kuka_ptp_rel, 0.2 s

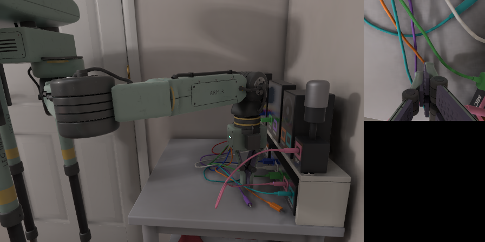R joints 56 93 -90 100 92 -90 120, 739 -55 37, 0 -2 -100, 97 25 0, 0. Torso joints 607. Base. Camera 659 -620 350, -14 96 -26, 99 13 -4

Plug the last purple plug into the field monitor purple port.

PTP_REL {A1 0.02, A2 -0.27, A3 -0.23, A4 -0.02, A5 -0.30, A6 0.18, A7 -0.05}
